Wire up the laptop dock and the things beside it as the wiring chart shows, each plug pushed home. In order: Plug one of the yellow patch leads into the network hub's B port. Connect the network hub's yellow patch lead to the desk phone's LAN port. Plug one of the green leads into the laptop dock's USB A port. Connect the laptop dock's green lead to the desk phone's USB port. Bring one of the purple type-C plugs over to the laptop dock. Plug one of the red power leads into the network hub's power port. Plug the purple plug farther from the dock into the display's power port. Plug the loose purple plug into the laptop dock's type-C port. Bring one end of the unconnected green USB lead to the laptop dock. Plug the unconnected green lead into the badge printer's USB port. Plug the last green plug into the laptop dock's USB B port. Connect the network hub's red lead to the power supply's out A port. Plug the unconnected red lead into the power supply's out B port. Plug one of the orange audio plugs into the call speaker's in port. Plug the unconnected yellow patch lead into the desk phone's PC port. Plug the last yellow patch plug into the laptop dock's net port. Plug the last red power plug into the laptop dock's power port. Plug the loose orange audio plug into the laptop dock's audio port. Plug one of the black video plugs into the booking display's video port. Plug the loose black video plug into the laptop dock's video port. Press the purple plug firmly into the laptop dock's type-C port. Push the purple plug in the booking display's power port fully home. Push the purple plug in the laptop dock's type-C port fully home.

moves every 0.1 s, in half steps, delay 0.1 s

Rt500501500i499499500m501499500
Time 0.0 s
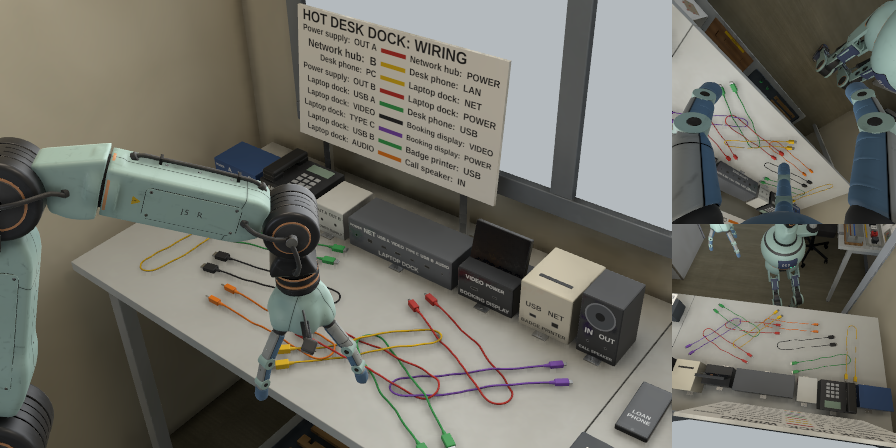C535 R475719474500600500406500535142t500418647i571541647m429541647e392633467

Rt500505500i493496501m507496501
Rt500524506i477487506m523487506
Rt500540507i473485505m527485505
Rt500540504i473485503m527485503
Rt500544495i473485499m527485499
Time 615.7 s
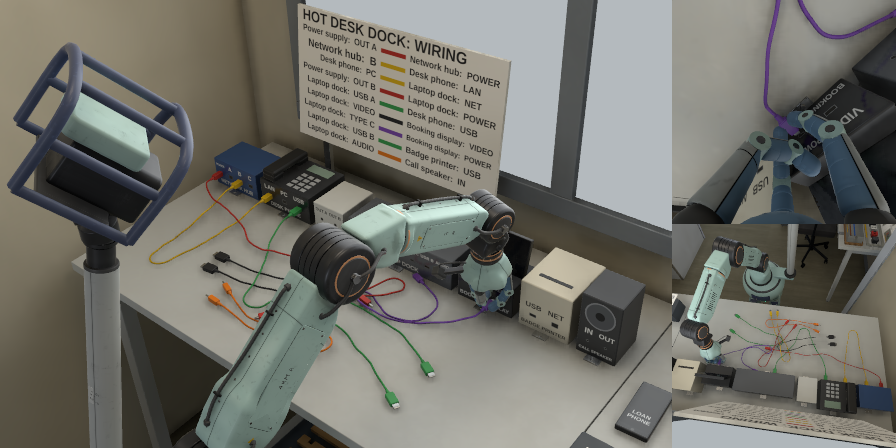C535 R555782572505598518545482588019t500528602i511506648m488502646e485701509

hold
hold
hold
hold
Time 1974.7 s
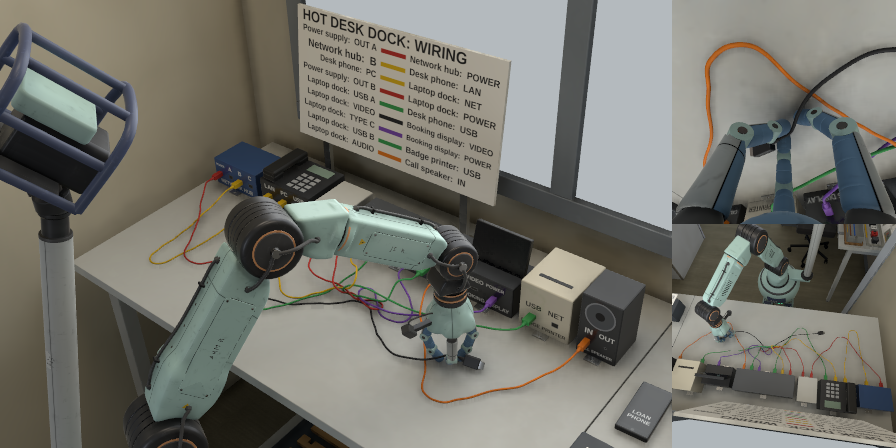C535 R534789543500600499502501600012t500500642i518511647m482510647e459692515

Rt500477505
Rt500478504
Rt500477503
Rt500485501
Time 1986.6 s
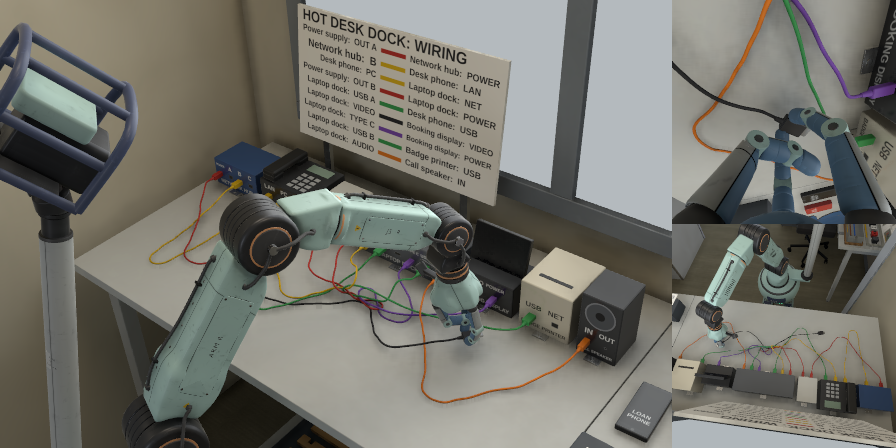C535 R541781552514599502598486517025t500528603i516506648m485506648e458691517

R497498527499472498500
R496498528500474500500
R496498528500476500500
R497496527500476500500
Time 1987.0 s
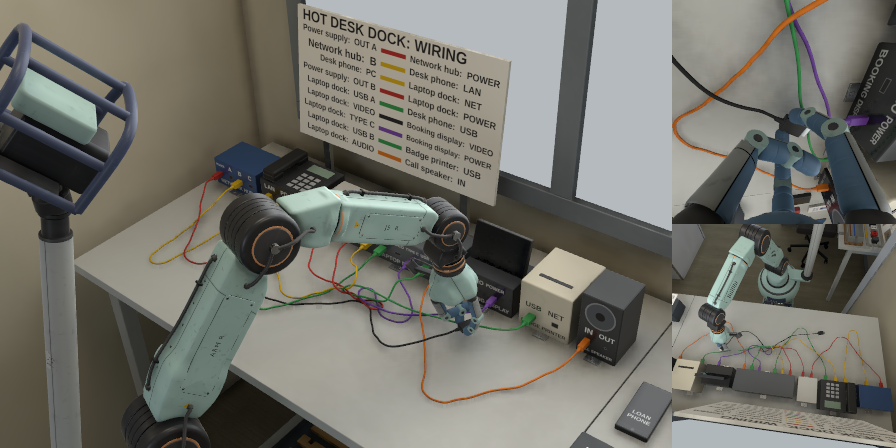C535 R540781558514599505592485537025t500528603i516506648m485506648e458692518

R497496527500476500500
R498498529502476499500
R503500529502478499500
R504502528503478501500
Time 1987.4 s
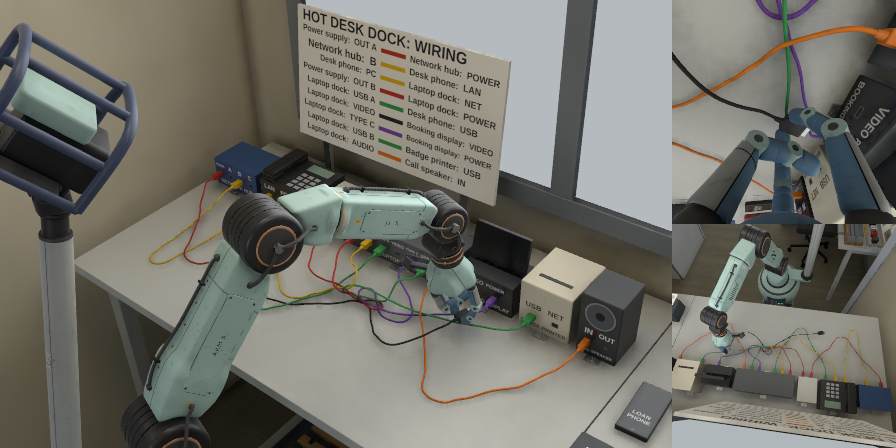C535 R540780565513599508583485554025t500528602i516506648m485506648e459693520

R505502529504480500500
R507502528504480500500
R507504528504482500500
R508506525504484502500
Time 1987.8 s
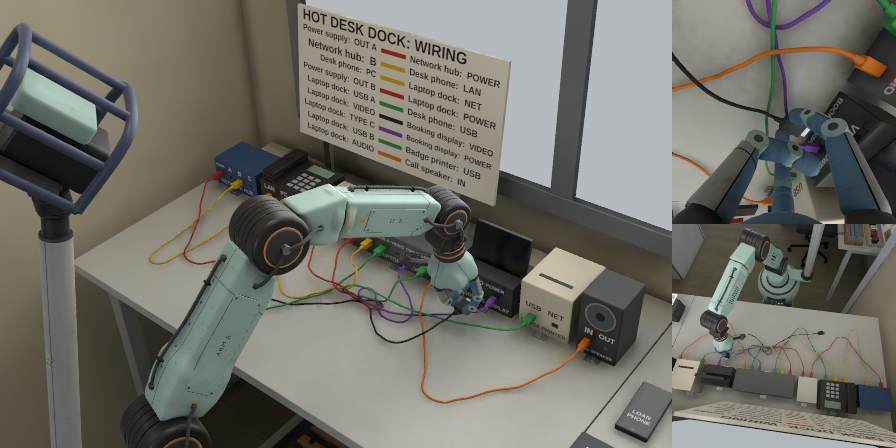C535 R541780571512599512573483566025t500528603i516506648m485506648e461696522

R509504523503484501500
R508504521504486500500
R505500513
R502500503
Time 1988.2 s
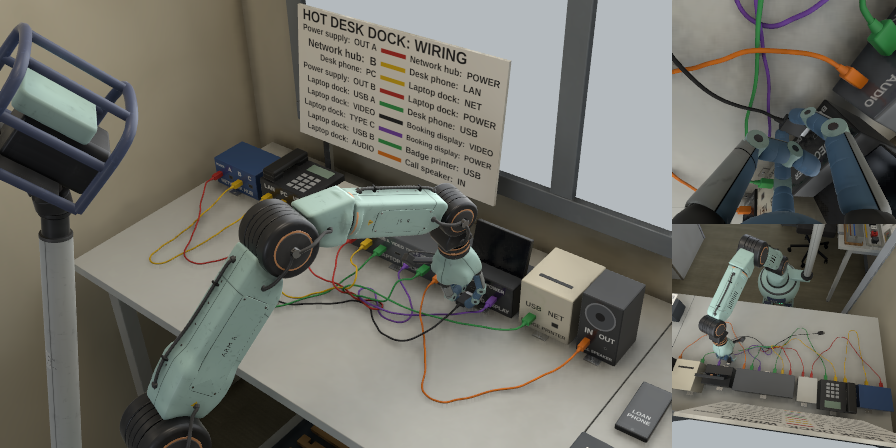C535 R543782577510598516565482574025t500528602i516506648m485506648e464699524

hold
hold
hold
R504500502
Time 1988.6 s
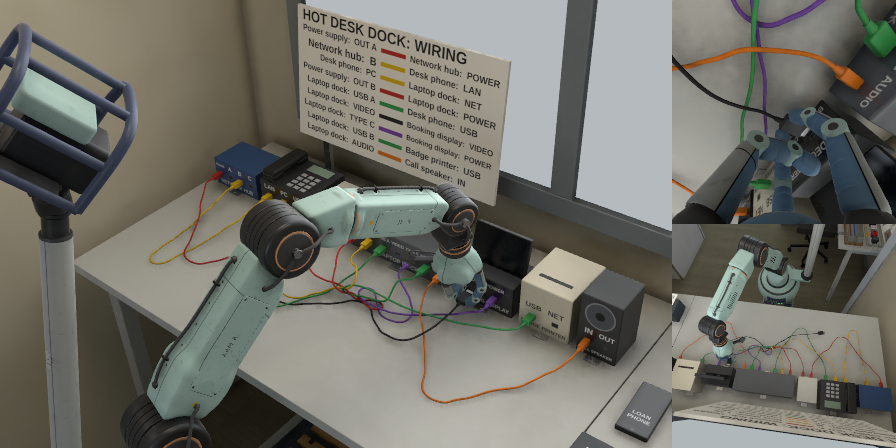C535 R543782577510598516565481574025t500528603i516506648m485506648e464699524

R506500506
R507502508
R507500508
R506500506
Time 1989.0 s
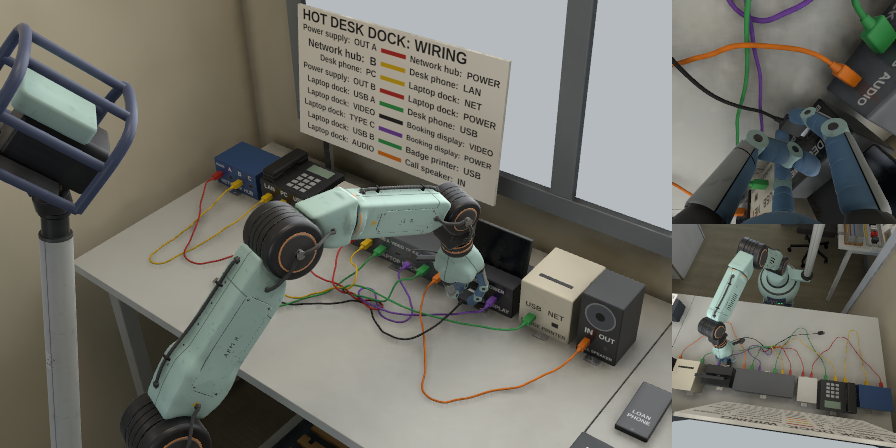C535 R544782578509598516565481574025t500528602i516506648m485506648e465700525

R505500504
hold
R502500503
R502500503
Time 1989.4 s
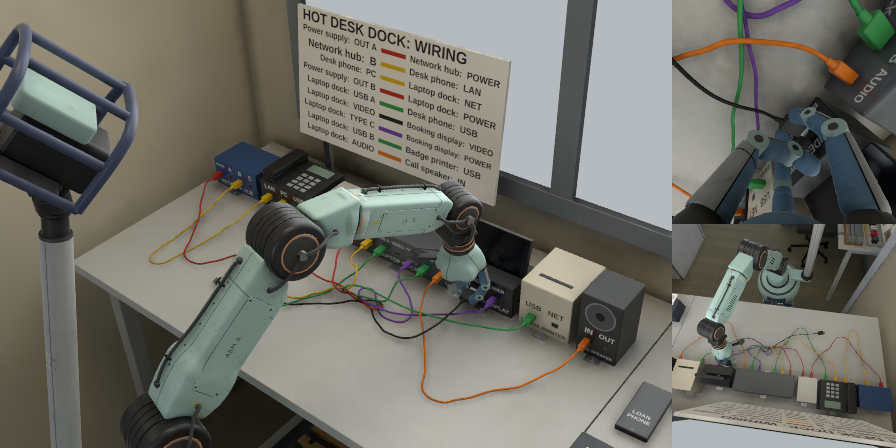C535 R545782579509598516565481574025t500528602i516506648m485506648e466702525

R504500502
R504500502
hold
hold
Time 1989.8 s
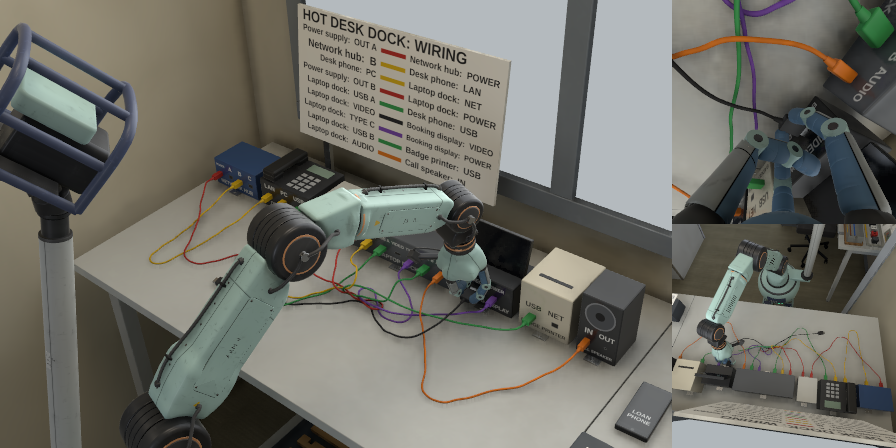C535 R545782580509598516565482574024t500528603i516506648m485506648e467702526

hold
hold
R501498502500496500500
R503498501500494500500
R504500500500494500500
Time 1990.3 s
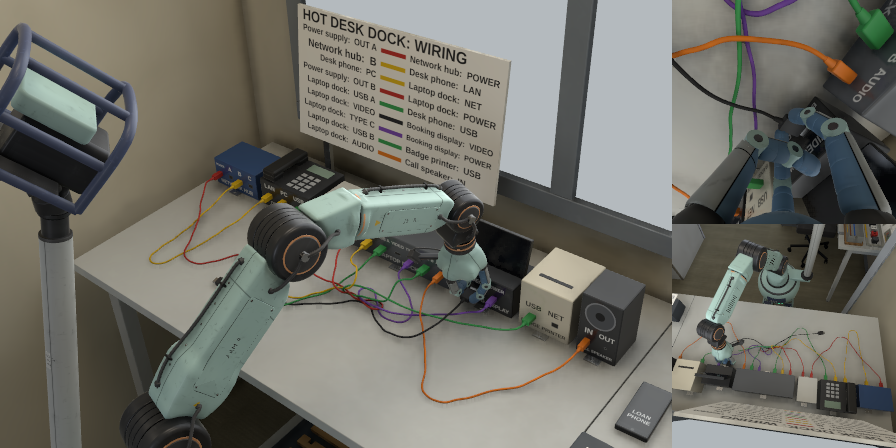C535 R545782580509598516563482575025t500528602i516506648m485505648e467702526

hold
R501500502
R499500503500504500500
R498500504500508500500
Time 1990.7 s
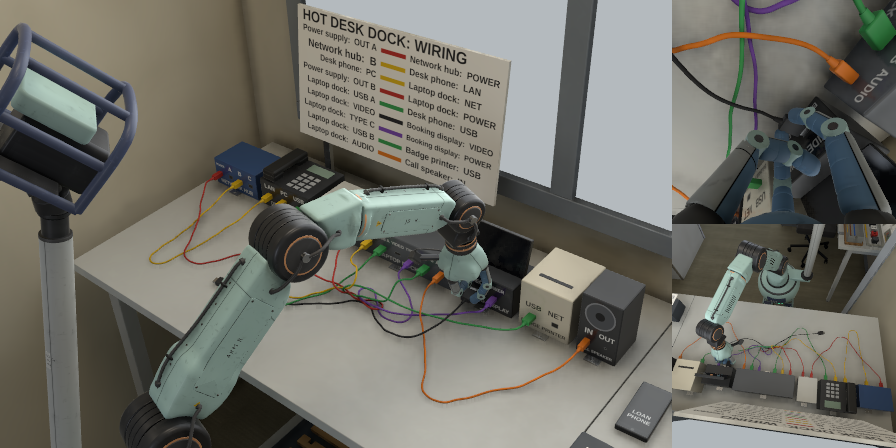C535 R546782579509598516562482576024t500528603i516505648m485505648e467703526

R498500504500508500500
R500498504500508500500
R500498504500506500500
R501500502500500500500
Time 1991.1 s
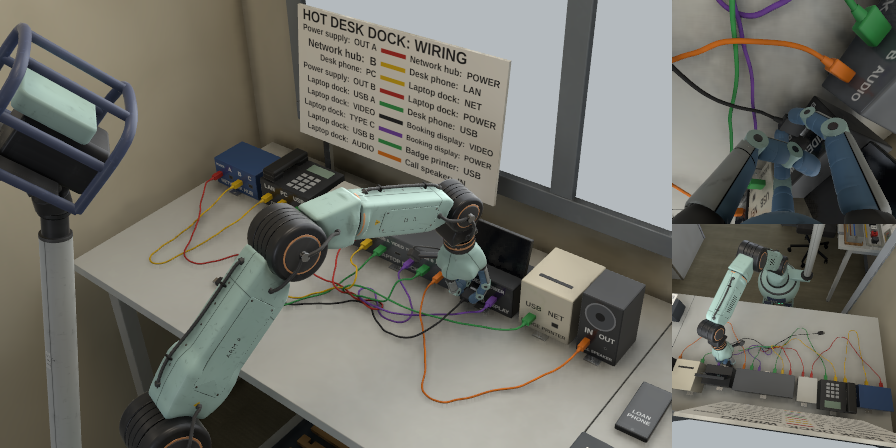C535 R545782580509598516567482572024t500528602i516505648m485505648e467702526

R503500501500496500500
R503500501502494499500
R504500500501492497500
R504498500499492498500
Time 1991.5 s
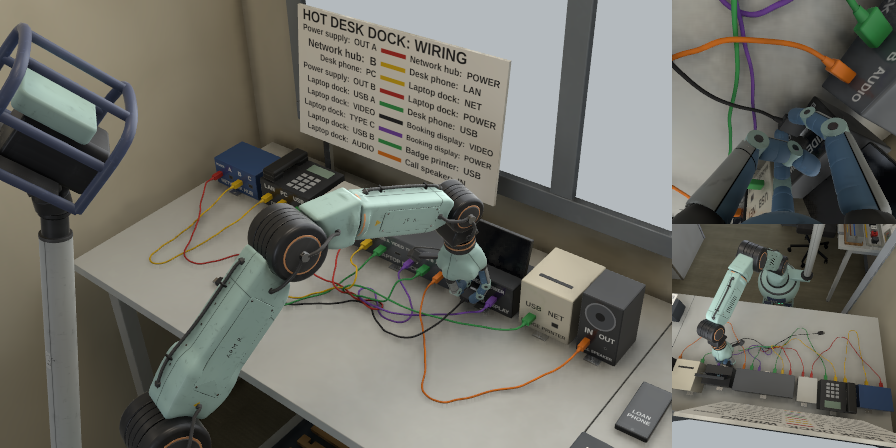C535 R545782580509598516564482574024t500528602i515505648m485505648e467703526

R504500500500492500500
R503500501500498500500
R499500503500504500500
R499500505500508500500
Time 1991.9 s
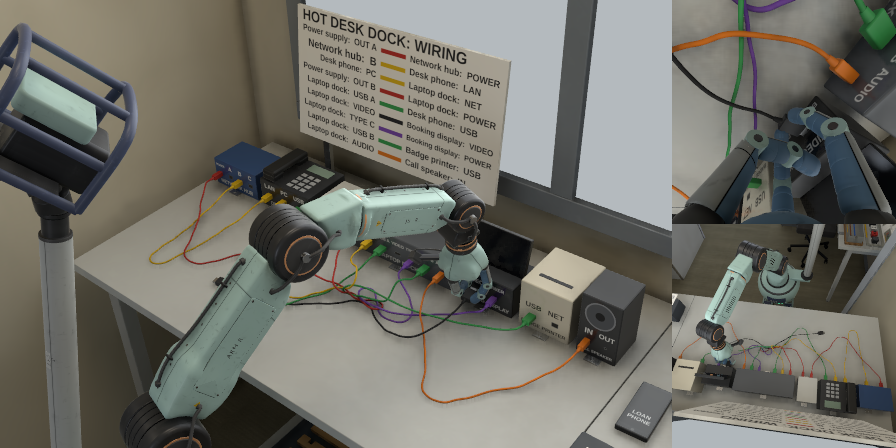C535 R546782580509598516562482576024t500528603i516505648m485505648e467703526

R500500504500508500500
R499500503500508500500
R498500504500506500500
R499498503502500499500
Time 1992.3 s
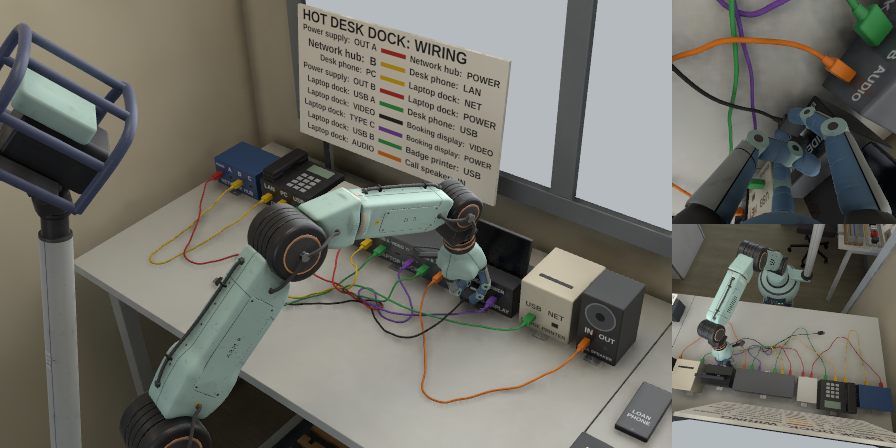C535 R545782580510598515567482572024t500528602i516505648m485505648e467703526

R503498501502496499500
R504500500500494500500
R503500501500494500500
hold
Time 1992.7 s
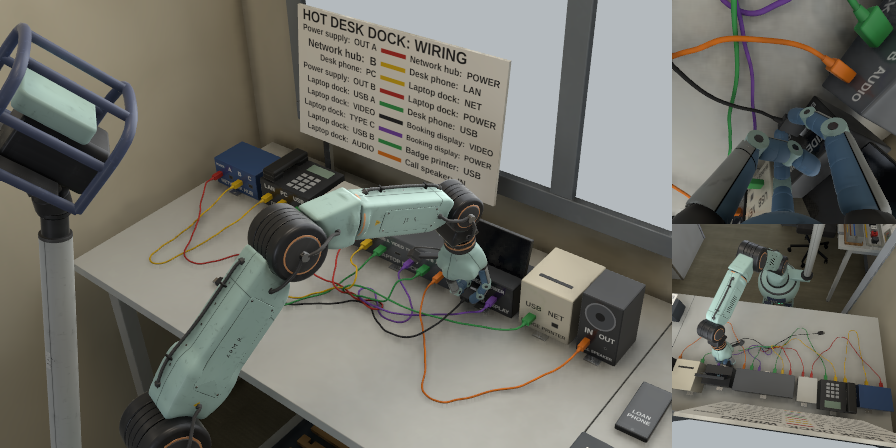C535 R546782580509598516564482574024t500528603i516505648m485505648e467703526

R501500502500500500500
R501500502
hold
hold
hold
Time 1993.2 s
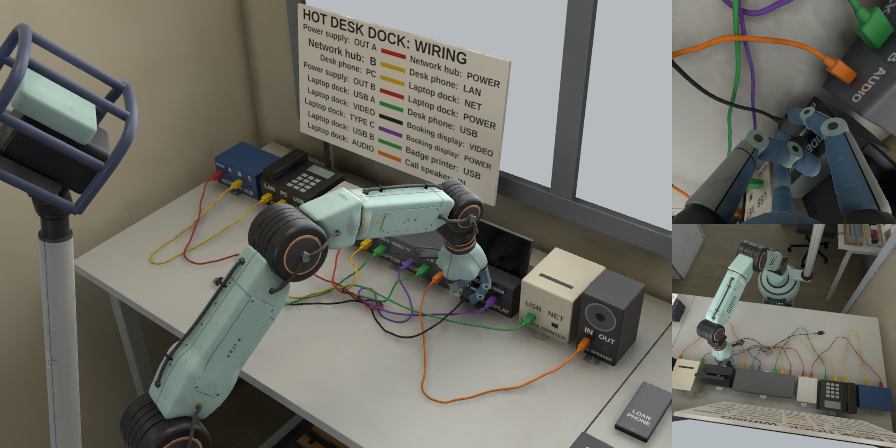C535 R545782580509598516564482575024t500528602i515505648m485505648e467703526

R503500501500498500500
R503500501500496500500
R503500501500494500500
R504500500500494500500
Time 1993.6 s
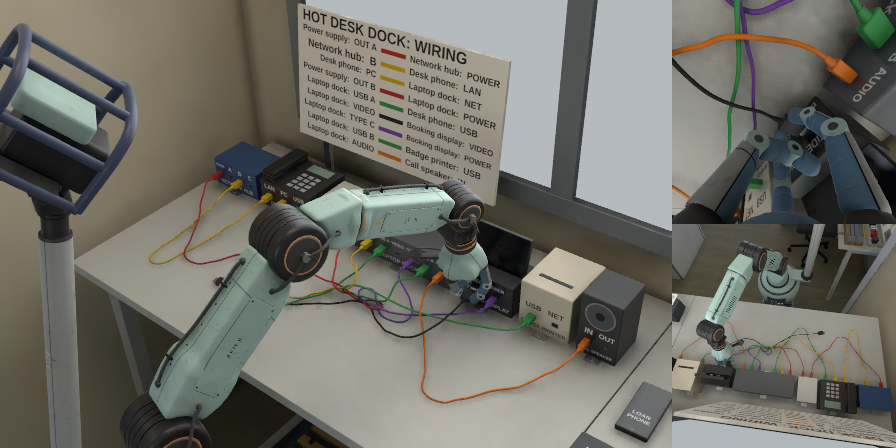C535 R546782580509598516563482575024t500528603i516505648m485505648e467703526

R504500502500500500500
R500500504502504499500
R499500505502506499500
R500500504500508500500
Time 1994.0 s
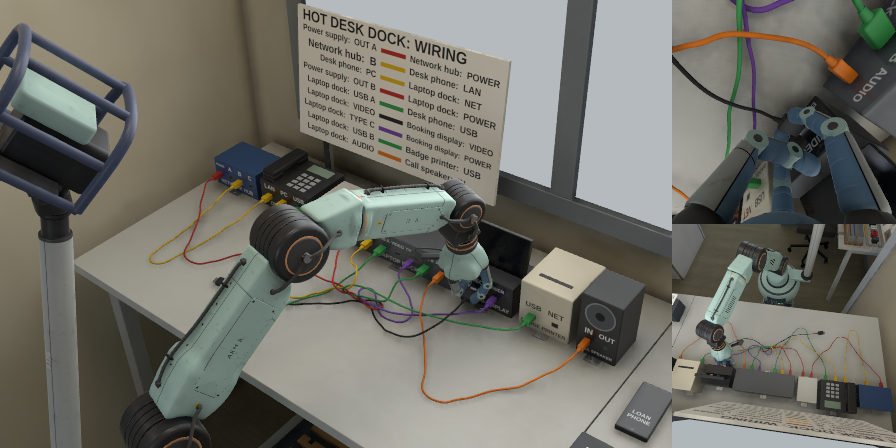C535 R546782580509598516562482576024t500528603i516505648m485505648e467703526

R500500504500508500500
R500500504500506500500
R502500503500500500500
R504502502500494500500
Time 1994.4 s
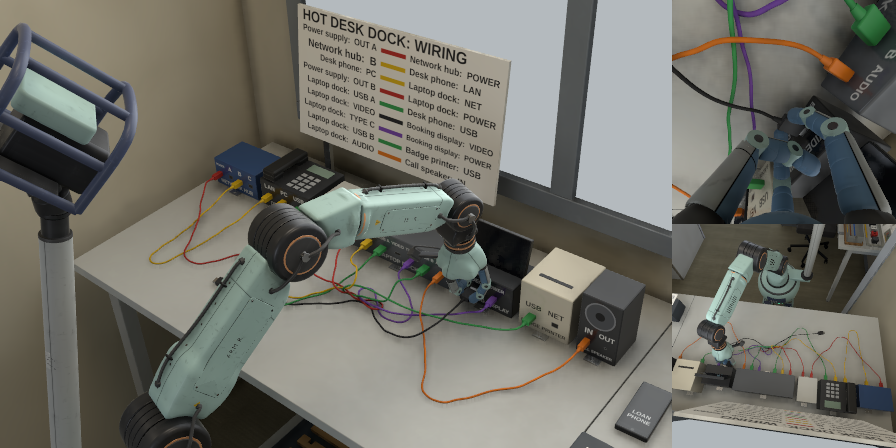C535 R545782580510598516566482573024t500528602i516505648m485504648e467703526

R505502501500492500500
R505500501500492500500
R505500501502492499500
R505500501501494497500
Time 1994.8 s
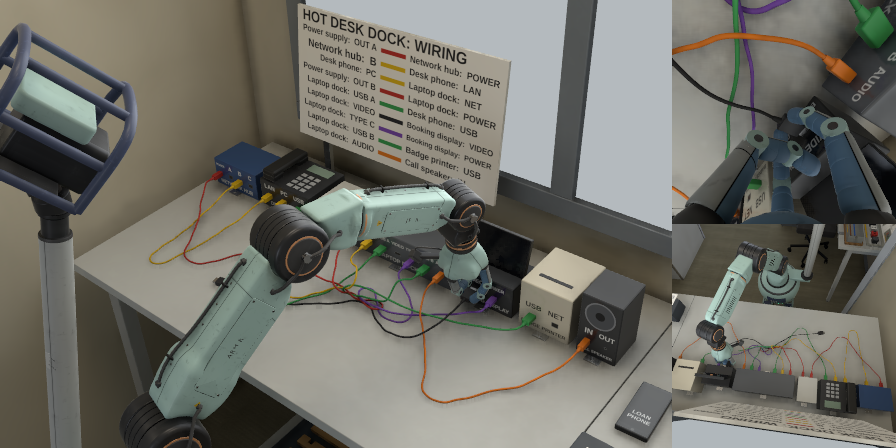C535 R546782580508598516563482576024t500528603i516504648m485504648e468703526

hold
R502502503500504500500
R500502504500508500500
R500502504500508500500
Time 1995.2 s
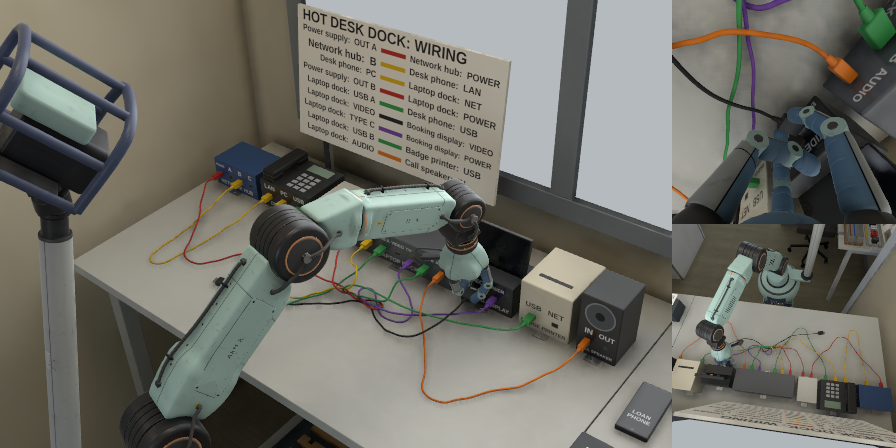C535 R546782580509598516562482577024t500528602i516504648m485504648e468703526

R500500504500506500500
R500500504500506500500
R500500504502502499500
R504500502502496499500
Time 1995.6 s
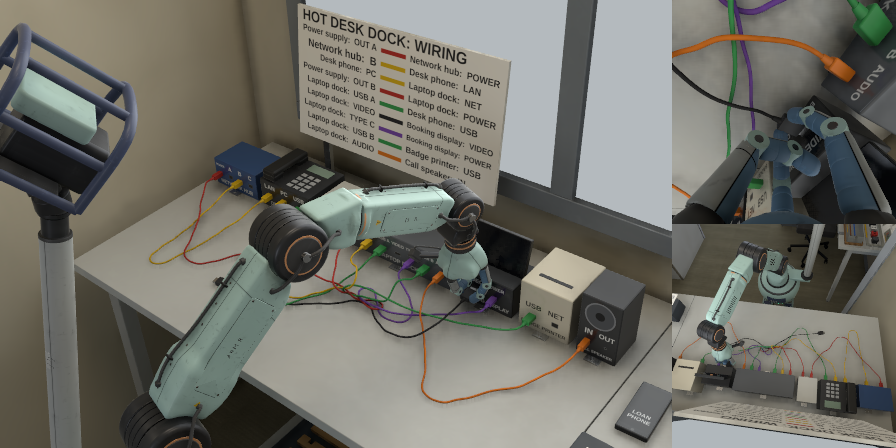C535 R546782580510598515566482573024t500528603i516504648m485504648e467703527

R505500501500492500500
R504502502500494500500
hold
hold
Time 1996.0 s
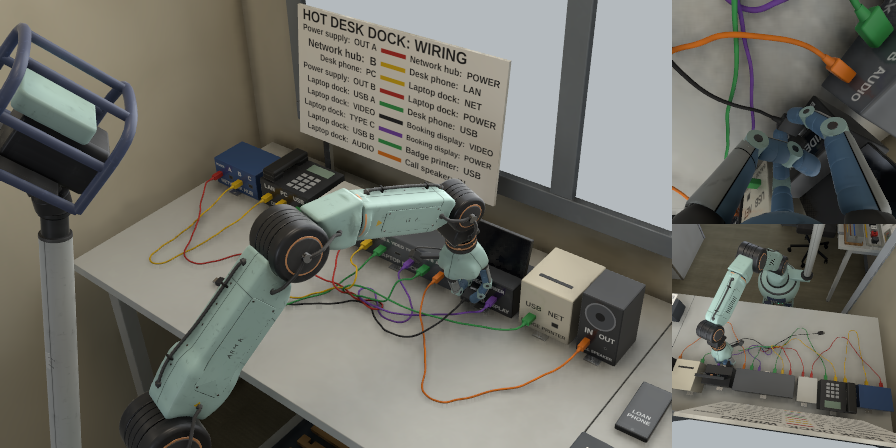C535 R546782580509598516563482576024t500528602i516504648m485503648e468703526

hold
hold
hold
R504500502500496500500
R504500500500492500500
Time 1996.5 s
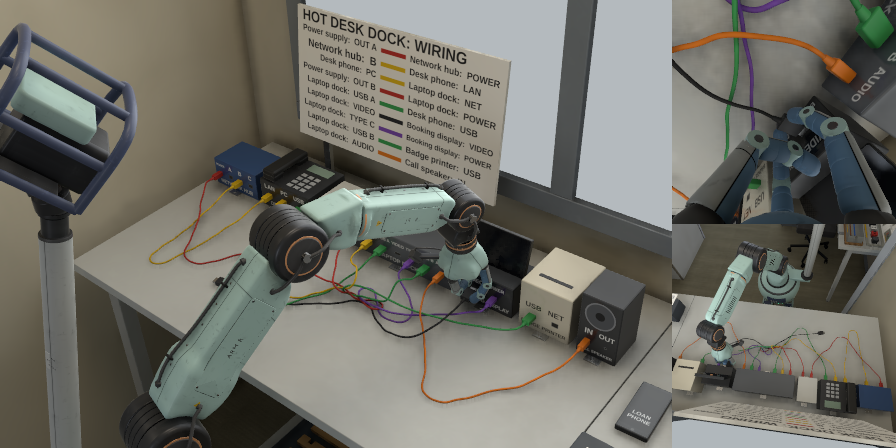C535 R546782580509598516563482576024t500528602i516504648m485503648e468703526

R506500499500492500500
R505500501500492500500
R504502502500500500500
R500502504502508499500
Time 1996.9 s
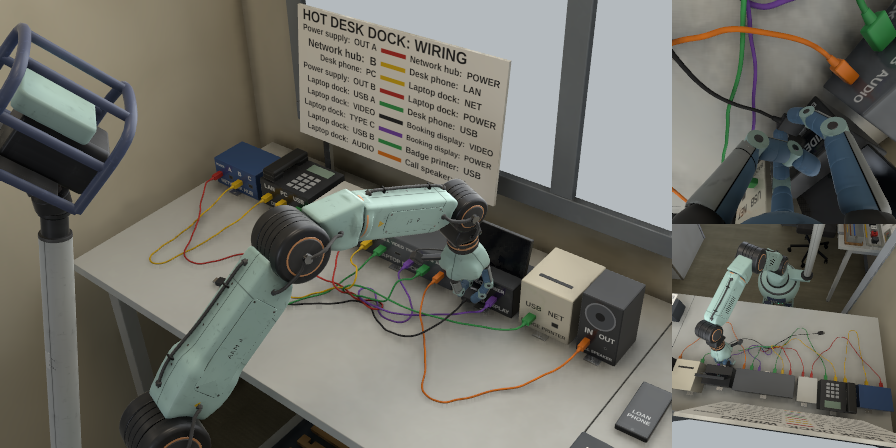C535 R546782580508598516558482579024t500528603i516504648m485503648e468704526

R499500505502510499500
R499500505500510500500
R499500505500512500500
R499500505500510500500
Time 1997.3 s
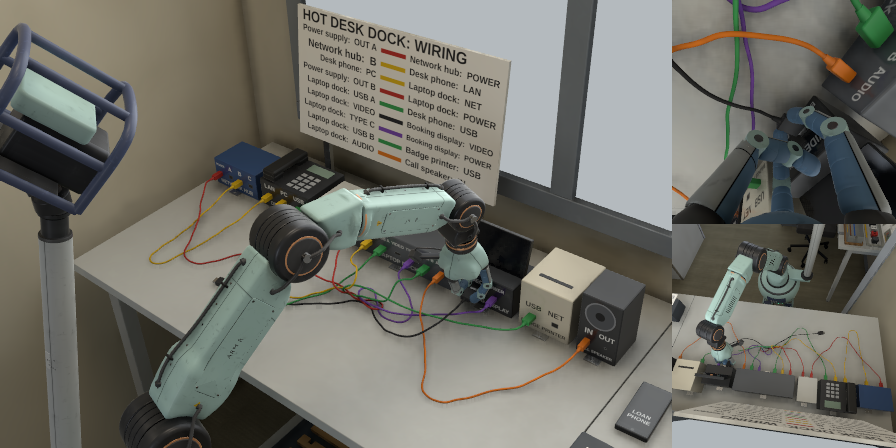C535 R546782580509598516563482575024t500528602i516504648m485503648e467703526

R502500503500502500500
R505502501500492500500
R504502500500488500500
R504500500500488500500
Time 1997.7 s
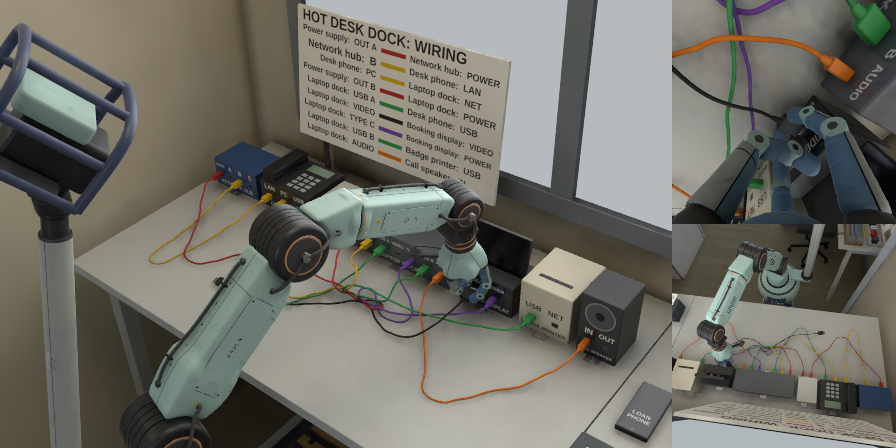C535 R546782580509598516565482574024t500528603i516504648m485503648e467703527

R507500500502486499500
R507502500502488499500
R504500502500498500500
R500500504500506500500
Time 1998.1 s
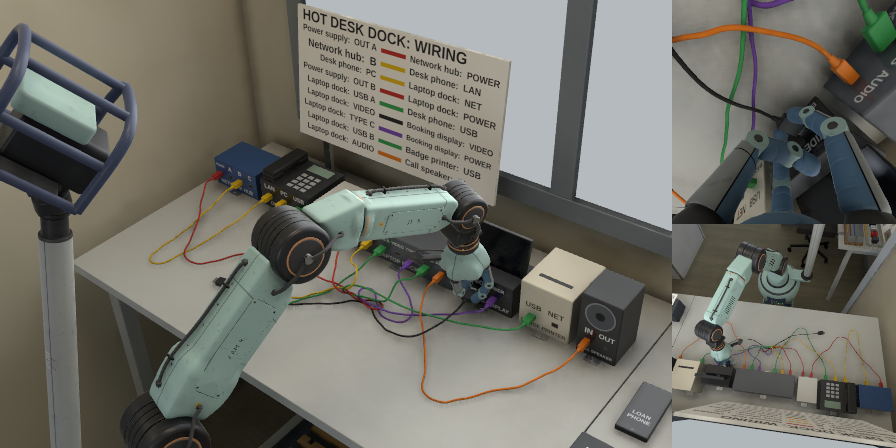C535 R547782580508598517557482580024t500528602i516504648m485503647e468704526

R499500505500510500500
R499500505500512500500
R499500505502512499500
R499500505502512499500
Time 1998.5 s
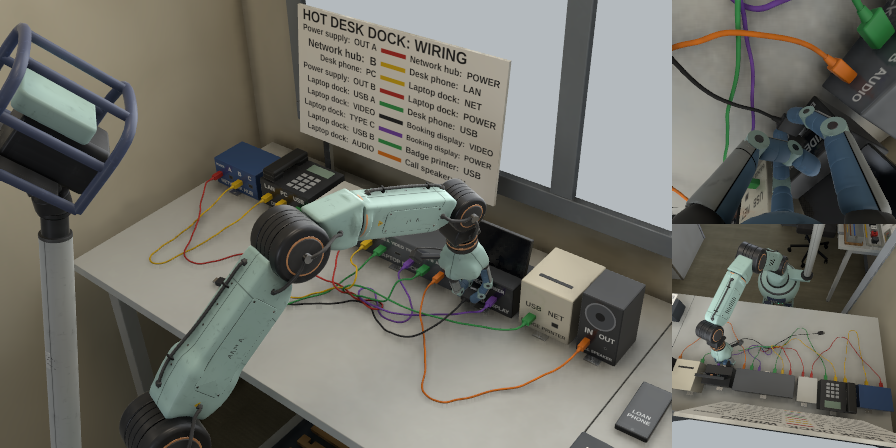C535 R546782580509598516563482576024t500528603i516504648m485503648e468704526

R502500503500502500500
R504502502500492500500
R504502500500490500500
R504500500500490500500
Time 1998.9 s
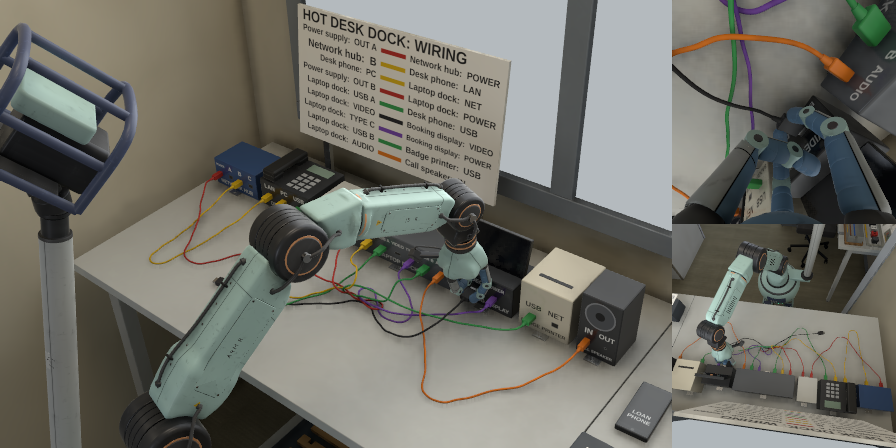C535 R546782580509598516564482575024t500528602i516504648m485503647e467703526

R504500502500496500500
hold
hold
hold
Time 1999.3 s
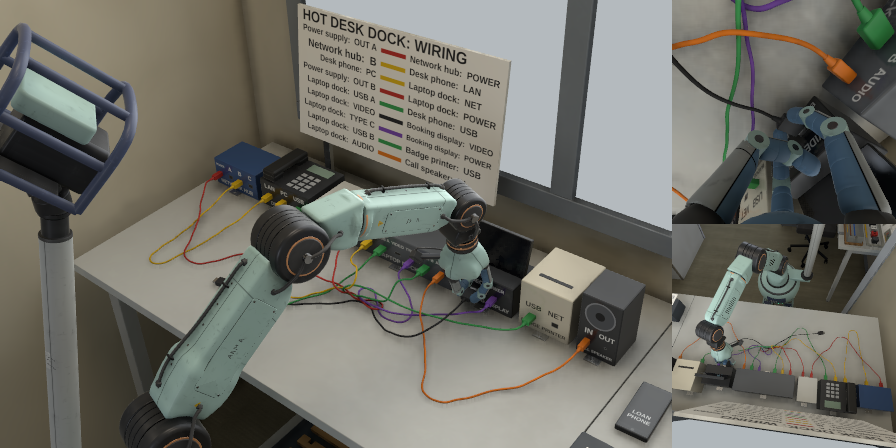C535 R546782580508598516561482577024t500528602i516504648m485503647e468704526

hold
R504502502502498499500
R505502501502496499500
R504500500501494497500
R504502502501494497500
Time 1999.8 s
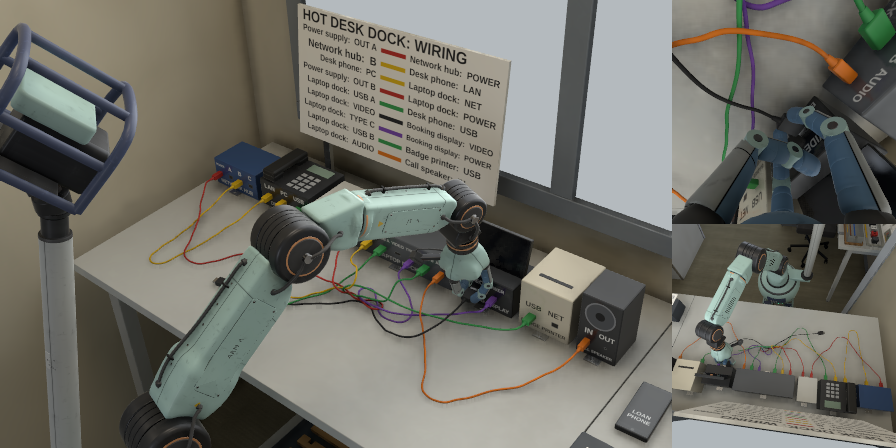C535 R546782580508598517560482578024t500528603i516504648m485503647e468704526

R502502503502500499500
R500502504502506499500
R500500504503508498500
R500500504503508498500
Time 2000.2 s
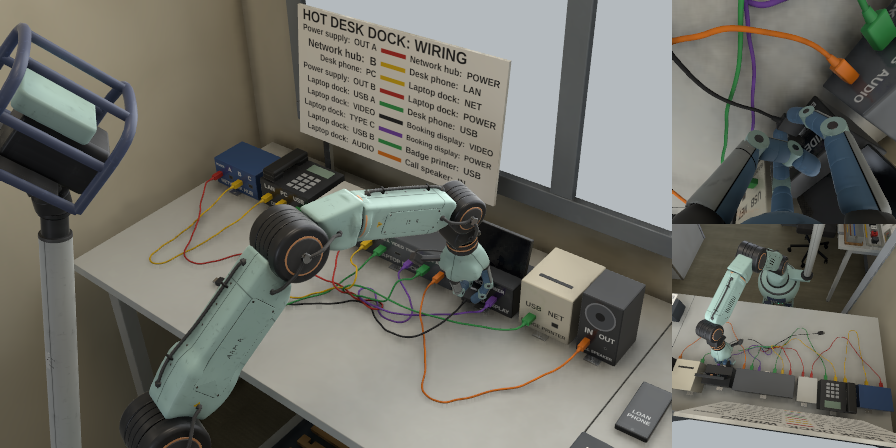C535 R546782580510598517560480578024t500528602i516504648m485503647e467703526

R499500505502510499500
R500502507502508499500
R502502503502502499500
R504500502502496499500
